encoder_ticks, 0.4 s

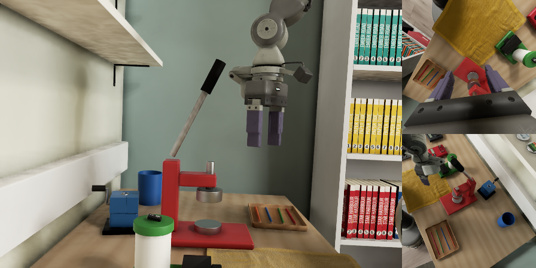R joints -13 23 5 123 -2 35 22, 408 117 256, -1 1 -100, 5 100 1, 72. Torso joints 272. Camera 88 739 309, 62 -78 -7, -78 -62 4
1901,2315,2099,3444,2025,2442,2293,72,272

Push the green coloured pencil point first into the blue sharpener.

2055,2346,2074,3486,2109,2415,2226,30,272
